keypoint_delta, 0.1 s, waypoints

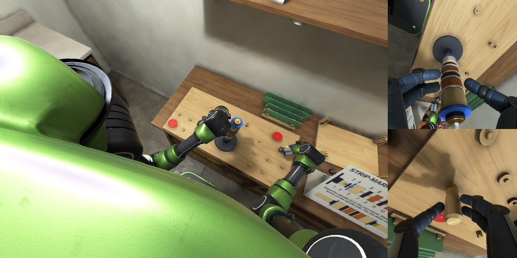R 568 862 249, -14 94 30, -90 0 -43, 27, tips 0 -22 145, 12 22 146, -12 22 146. L 149 666 315, 26 96 9, 9 -12 99, 35, tips 0 27 129, 12 -26 131, -12 -26 130. Base. Camera 931, 0 91 40, 100 0 0

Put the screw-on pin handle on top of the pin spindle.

R501501499494498500507499506t500504500i500496500m500496500 L477538479533480516547485526t500500500i500500500m500500500 B500500500
